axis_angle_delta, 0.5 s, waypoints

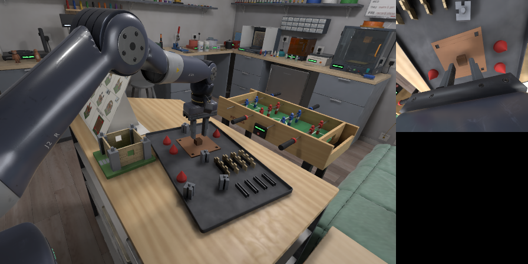R 660 221 53, 0 0 -100, -99 14 0, 35. Base. Camera 238 -267 429, 56 66 -50, 78 -62 6

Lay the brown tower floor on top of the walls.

position: 0.0 0.0 -3.0; rotation: 0.95 0.31 -0.07 0.3
